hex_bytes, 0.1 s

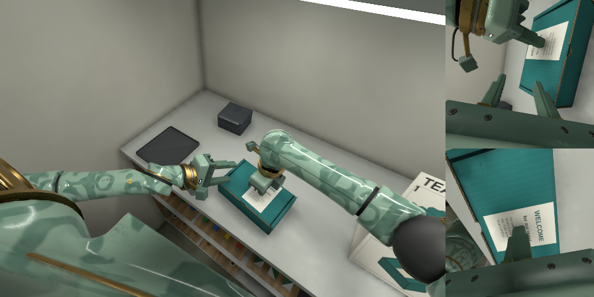R 124 559 300, -1 100 0, 70 1 72, 0. L 19 501 331, 83 41 37, -31 90 -30, 48. Base. Camera 1488, 0 76 65, 100 0 0

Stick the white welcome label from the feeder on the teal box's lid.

8077F780B800800800FFF7E07F77F57E07F17FD8FB800800800
